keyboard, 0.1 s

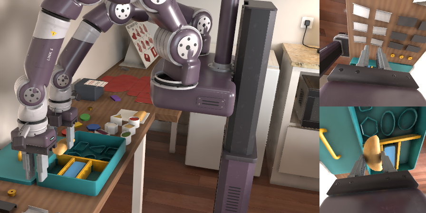R -281 569 1077, 1 100 2, 98 0 -20, 46. L -279 521 811, 1 100 0, -98 1 21, 24. Base. Camera 669, 2 37 93, 100 -6 0

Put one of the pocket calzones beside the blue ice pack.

R> a4 f7 s11 x6
